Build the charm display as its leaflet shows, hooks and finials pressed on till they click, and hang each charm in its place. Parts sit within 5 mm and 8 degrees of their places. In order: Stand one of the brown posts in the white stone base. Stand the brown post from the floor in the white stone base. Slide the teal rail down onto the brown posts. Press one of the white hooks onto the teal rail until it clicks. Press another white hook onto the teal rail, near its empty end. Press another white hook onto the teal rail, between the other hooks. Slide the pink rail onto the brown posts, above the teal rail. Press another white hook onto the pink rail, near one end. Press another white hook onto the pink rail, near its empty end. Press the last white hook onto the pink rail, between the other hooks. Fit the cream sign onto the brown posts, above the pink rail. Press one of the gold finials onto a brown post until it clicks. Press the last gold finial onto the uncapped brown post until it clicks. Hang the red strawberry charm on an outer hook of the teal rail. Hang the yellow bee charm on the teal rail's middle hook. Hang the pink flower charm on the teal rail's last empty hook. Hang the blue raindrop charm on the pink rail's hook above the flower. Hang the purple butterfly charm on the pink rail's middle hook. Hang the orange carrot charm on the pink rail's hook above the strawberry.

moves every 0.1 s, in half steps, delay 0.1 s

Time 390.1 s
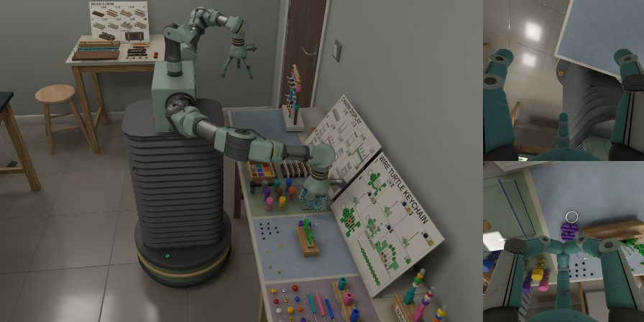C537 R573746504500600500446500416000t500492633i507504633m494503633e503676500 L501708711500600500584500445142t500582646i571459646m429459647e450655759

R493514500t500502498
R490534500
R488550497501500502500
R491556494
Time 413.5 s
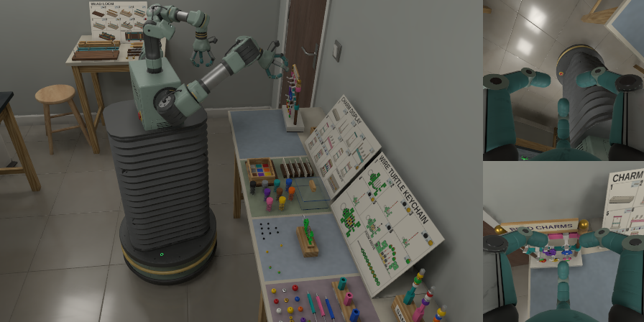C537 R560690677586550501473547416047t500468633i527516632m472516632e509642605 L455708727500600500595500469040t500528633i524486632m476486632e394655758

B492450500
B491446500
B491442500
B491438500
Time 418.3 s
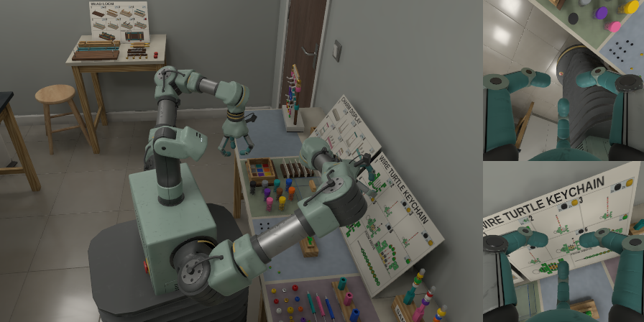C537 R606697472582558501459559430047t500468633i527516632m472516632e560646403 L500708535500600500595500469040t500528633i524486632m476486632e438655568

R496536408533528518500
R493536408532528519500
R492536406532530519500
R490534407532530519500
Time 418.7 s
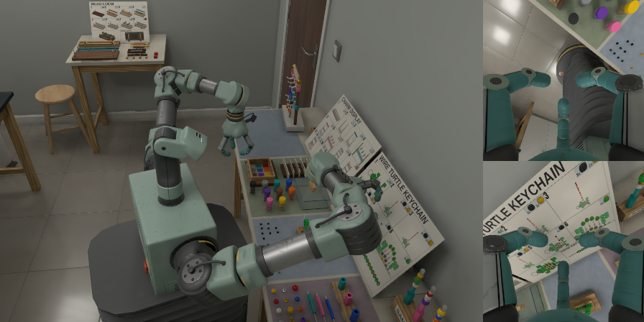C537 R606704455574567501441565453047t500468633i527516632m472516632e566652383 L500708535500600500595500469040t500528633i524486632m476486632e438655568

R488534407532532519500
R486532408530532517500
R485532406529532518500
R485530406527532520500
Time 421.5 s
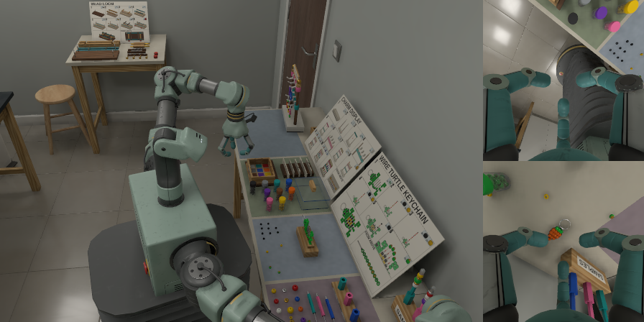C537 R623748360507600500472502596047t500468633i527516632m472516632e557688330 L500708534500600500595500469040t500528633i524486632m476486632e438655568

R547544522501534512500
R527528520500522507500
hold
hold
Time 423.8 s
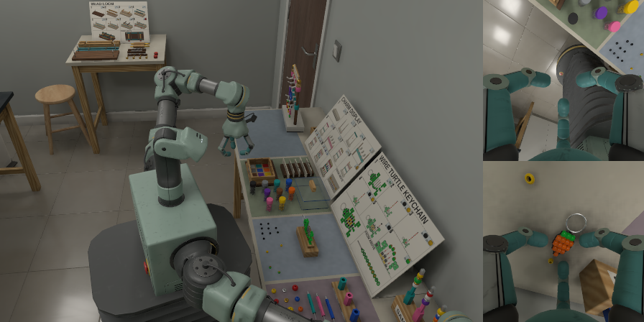C537 R631767363500600500490500599047t500468633i527516632m472516632e564697341 L500708534500600500595500469040t500528633i524486632m476486632e438655568

hold
hold
R497500500
R497502500t500499501i501500501
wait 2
Rt500504500i496498501m504498501
hold
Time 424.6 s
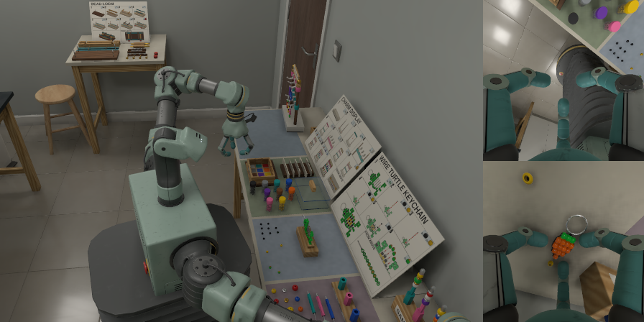C537 R631767363500600500490500599047t500468633i527516632m472516632e564697342 L500708535500600500595500469040t500528633i524486632m476486632e438655568

Ri496498500m504498500
R497504500t500506500i496497500m504498500
Ri496498500m504498500
Rt500504500i496498500m504498500
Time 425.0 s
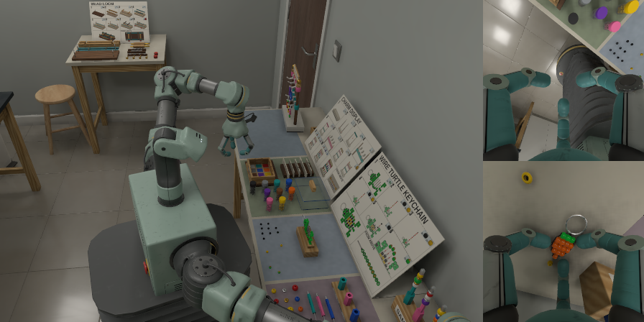C537 R631767363500600500490500599036t500475632i523513632m477513632e564698342 L500708535500600500595500469040t500528633i524486632m476486632e438655568

Rt500503500i496498500m504498500
R497502500m504498500
Rt500498501i501500501m504498501
Rt500499499i499499499m501499499
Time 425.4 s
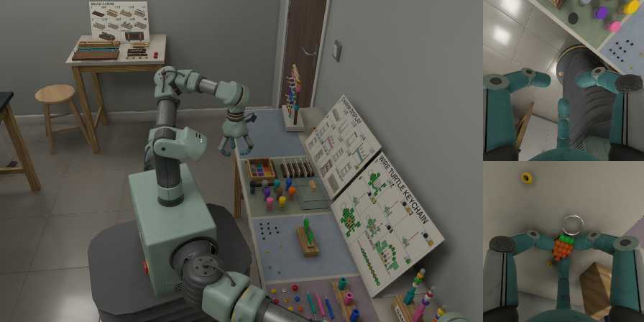C537 R631767363500600500490500599029t500477633i520511632m481511632e564698342 L500708535500600500595500469040t500528633i524486632m476486632e438655568

Rt500502499i496498498m503498498
hold
Rt500503499i495498499
Ri496498499m503498499
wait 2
R497494500
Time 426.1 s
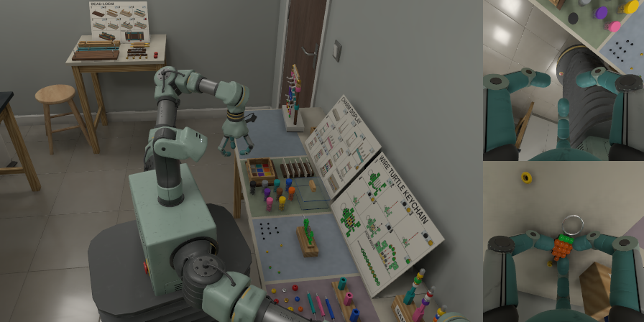C537 R631768363500600500490500599027t500477632i519511632m481510632e564698342 L500708535500600500595500469040t500528633i524486632m476486632e438655568

R497484500
R497470500
R496454498500498500500
R483442490499490496500
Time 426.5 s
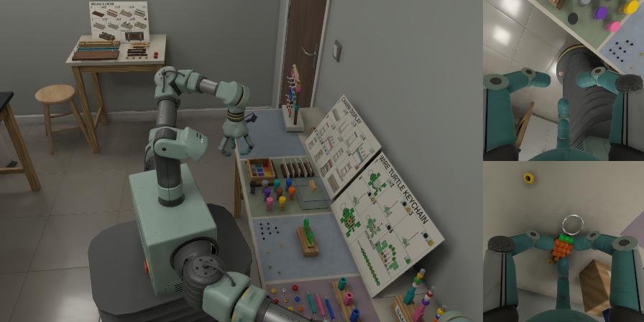C537 R631764363500600500490500599027t500477632i519511632m481510632e564696341 L500708534500600500595500469040t500528633i524486632m476486632e438655568

R468434484497480492500
R450424483495468486500
R438414491494462485500
R434408505491458484500
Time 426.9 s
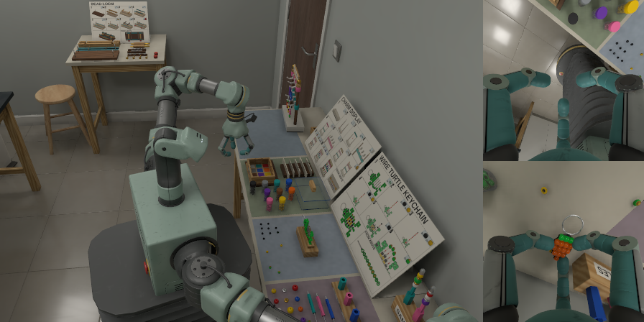C537 R626754360505600498478503597027t500477632i519511632m481510632e560691334 L500708534500600500595500469040t500528633i524486632m476486632e438655568

R432406519489458486500i497497498m504499498
R434408532488456484500
R434410542486456485500
R437414550486456485500t500503499i497496498m503498499
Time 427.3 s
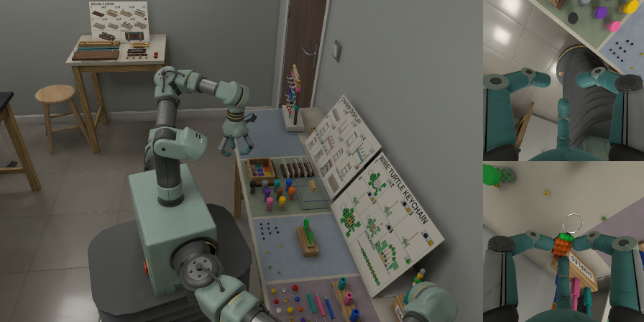C537 R615739363516599495455512589026t500477632i518511632m483510631e551685323 L500708534500600500595500469040t500528633i524486632m476486632e438655568

R439416556485458486500
R442420563485458486500
R446422571483458488500
R450424577482458489500
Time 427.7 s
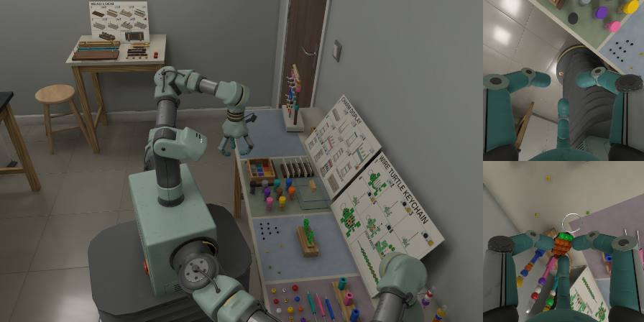C537 R605724374528596491434526571026t500477632i519510632m483510632e549678322 L500708534500600500595500469040t500528633i524486632m476486632e438655568

R454428582480460487500
R459432586479460488500e530440553
R463438590479460488500m501498499e531436562
R468442594477460490500
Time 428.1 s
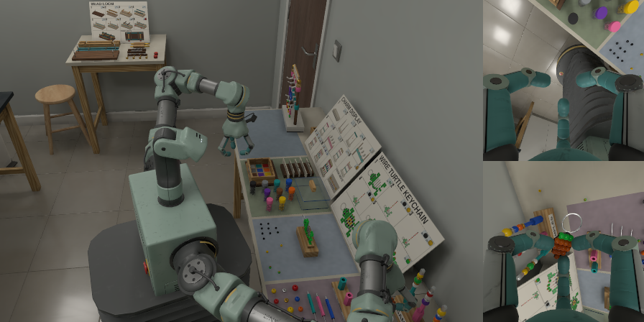C537 R598712388537592488422538550026t500477632i518510632m483510632e553669329 L500708535500600500595500469040t500528633i524486632m476486632e438655568

R472446599476460488500
R477450602476460488500
R482456606474462489500
R489460608474462489500
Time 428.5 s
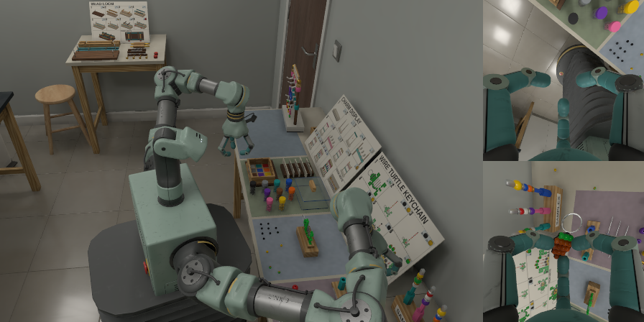C537 R594704405547587485417549525026t500477632i518510632m483509632e558658344 L500708535500600500595500469040t500528633i524486632m476486632e438655568

R493466610473464490500
R497470610473464490500
R500474610471464492500
R506478611470464490500
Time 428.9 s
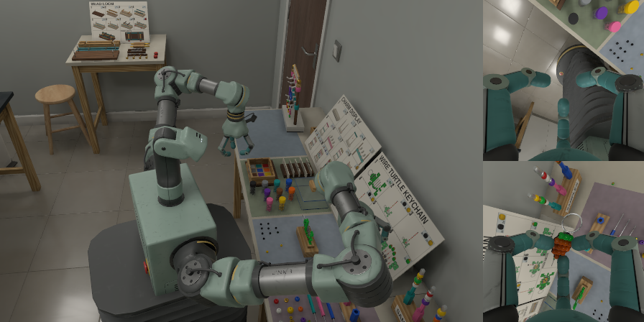C537 R593699424555581482417556498026t500477632i518510632m483509632e561648364 L500708535500600500595500469040t500528633i524486632m476486632e438655568

R508480611470464490500
R511484612470466490500
R513486610468466491500
R516488611466468491500
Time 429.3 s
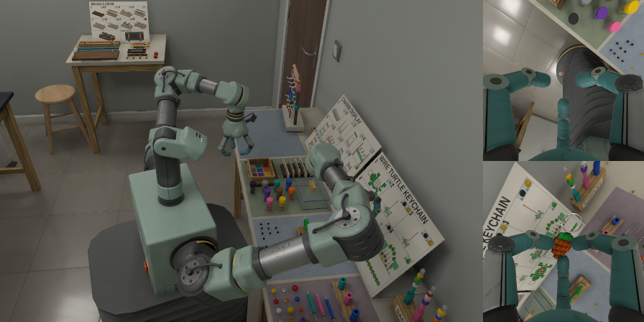C537 R595696443563575479423557471026t500477632i518510632m483509632e560643385 L500708535500600500595500469040t500528633i524486632m476486632e438655568

R517486610466468491500
R516486611466470491500
R514484609464470492500t500504498m500498500
R509480608464470492500
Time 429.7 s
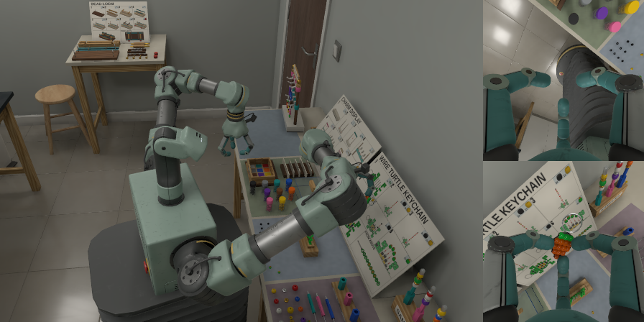C537 R598694462571567476433552447026t500477632i518510632m483509632e555640407 L500708535500600500595500469040t500528633i524486632m476486632e438655568

R505474606464472492500
R498468594467474492500
R495468576471480494500
R492476546482486496500
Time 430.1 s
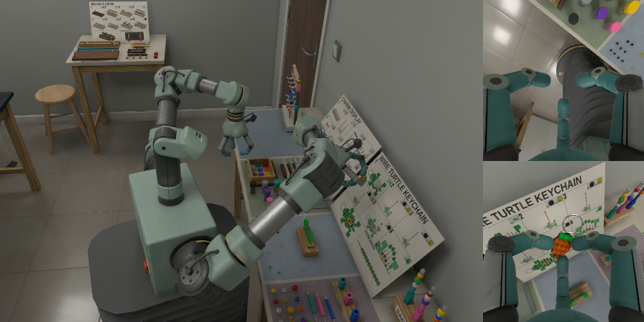C537 R599689479577559475445542428026t500477632i518510632m482509632e547640425 L500708535500600500595500469040t500528633i524486632m476486632e438655568

hold
hold
R500498497
hold
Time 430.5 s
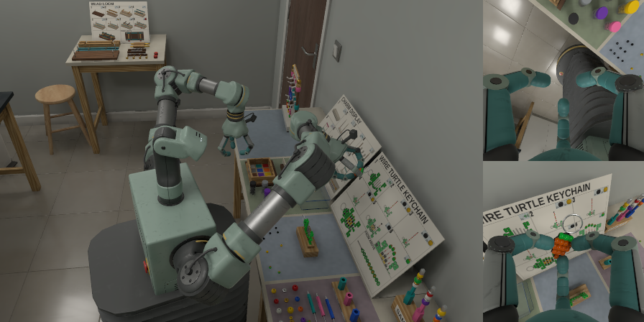C537 R598688482578557475447539425026t500477632i518510632m482509632e545640428 L500708535500600500595500469040t500528633i524486632m476486632e438655568

R499498498
B501502500
B503508501
B505516503
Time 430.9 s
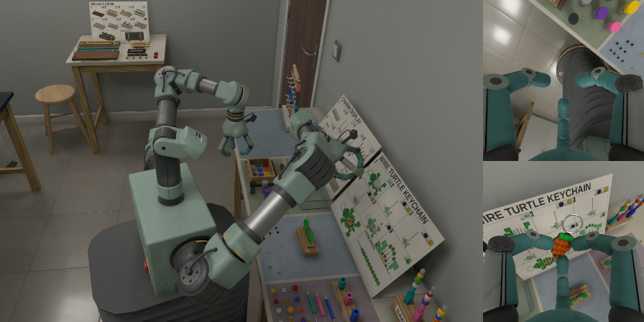C537 R598688482578557475447540425026t500477632i518510632m482509632e545640428 L500708535500600500595500469040t500528633i524486632m476486632e438655568

B508526505
B511535507
B514543508
B516549509
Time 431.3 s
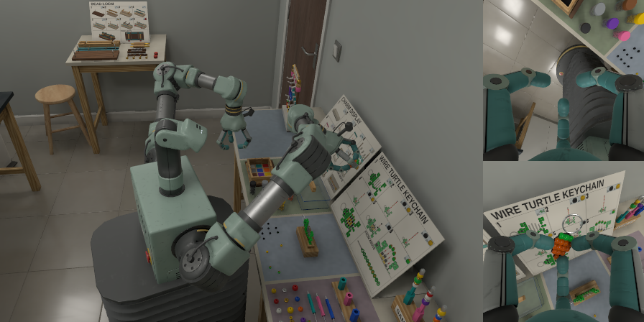C537 R596688499579557477449540424026t500477632i518510632m482509632e544640444 L497708550500600500596500470040t500528633i524486632m476486632e435655582

B518555510
B519560512
B520563512
B521565512
